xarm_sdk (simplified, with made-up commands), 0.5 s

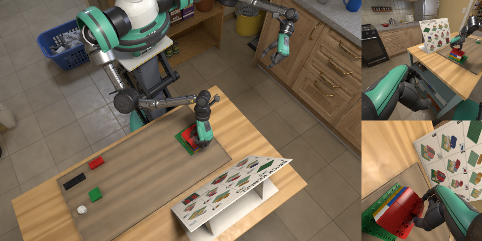R 531 -128 965, -27 -43 -86, 96 -6 -27, 28, tips 15 17 124, 15 75 125, 6 45 62, -10 43 56, -22 42 51. L 477 373 1060, -28 -51 -82, -87 49 0, 38, tips 15 -10 124, 15 -84 125, 6 -43 74, -10 -40 66, -21 -39 59. Base. Camera 892 -485 2014, -40 31 -86, 66 75 -4
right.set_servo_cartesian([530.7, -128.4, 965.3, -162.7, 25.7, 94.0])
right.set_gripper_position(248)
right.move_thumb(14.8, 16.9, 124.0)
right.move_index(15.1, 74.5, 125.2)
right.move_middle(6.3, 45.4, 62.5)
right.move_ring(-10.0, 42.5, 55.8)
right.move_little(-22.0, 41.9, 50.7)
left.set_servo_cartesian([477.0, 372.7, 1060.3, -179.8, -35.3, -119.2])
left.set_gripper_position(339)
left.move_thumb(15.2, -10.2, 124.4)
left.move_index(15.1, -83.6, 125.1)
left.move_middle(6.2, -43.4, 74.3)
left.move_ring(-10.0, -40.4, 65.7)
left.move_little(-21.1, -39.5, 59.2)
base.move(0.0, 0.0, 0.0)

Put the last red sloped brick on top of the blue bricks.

right.set_servo_cartesian([530.3, -128.9, 964.9, -162.7, 25.7, 94.0])
right.set_gripper_position(296)
right.move_thumb(14.7, 12.6, 124.0)
right.move_index(15.0, 78.4, 125.3)
right.move_middle(6.3, 44.6, 63.0)
right.move_ring(-10.5, 42.1, 56.4)
right.move_little(-21.6, 41.9, 50.6)
left.set_servo_cartesian([477.2, 372.8, 1060.2, -179.8, -35.3, -119.2])
left.set_gripper_position(342)
left.move_thumb(15.2, -10.3, 124.4)
left.move_middle(6.2, -43.4, 74.4)
left.move_ring(-9.8, -40.0, 65.1)
left.move_little(-21.1, -39.8, 59.3)
